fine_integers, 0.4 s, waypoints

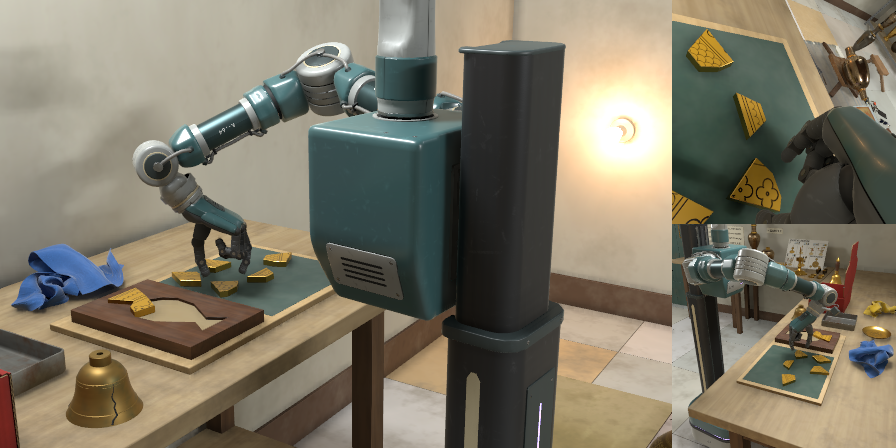R 503 -114 57, 0 0 -100, -63 -77 0, 32, tips 15 15 124, 15 79 125, 6 44 74, -10 41 66, -21 39 60. Base. Camera -559 895 571, 60 -75 -29, -78 -63 -1
50338,-11417,5716,29573,-10536,-61,3161,1538,1453,12428,1472,7855,12496,621,4372,7414,-1002,4058,6574,-2101,3925,5953,0,0,0

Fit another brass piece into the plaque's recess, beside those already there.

50407,-11853,4764,29473,-10924,-35,3161,1590,1410,12423,1474,7874,12498,620,4390,7397,-1006,4057,6503,-2148,3936,5901,4,1,2
